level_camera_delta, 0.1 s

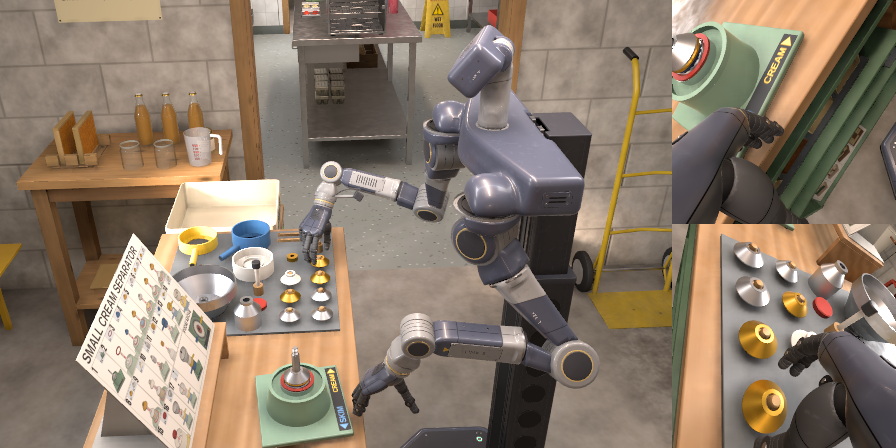R -70 1039 1681, -1 100 -1, -49 -2 -87, 72, tips 15 3 125, 24 90 126, 6 91 125, -10 40 66, -22 39 59. L 93 1055 1070, 23 97 -6, 90 -23 -37, 96, tips 15 12 123, 21 -106 124, 4 -106 125, -13 -107 122, -28 -104 102. Base. Camera 1093, -1 49 87, 100 2 0

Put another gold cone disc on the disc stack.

R500512499500500500497t500502500i500500500m500499500r500499499l501500499 L500500500 B500500500
